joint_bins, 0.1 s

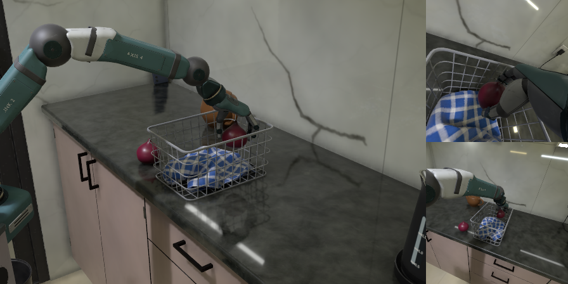R joints 61 34 77 31 19, 412 -588 119, 19 7 -98, 23 -97 -3, 66, tips 15 7 125, 21 88 125, 4 88 126. Torso joints 528. Camera -939 -776 674, 91 17 -39, 18 -98 -2

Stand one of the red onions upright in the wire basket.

129 131 132 123 121 135 128 128 128 128 128 128 128 128 128 128
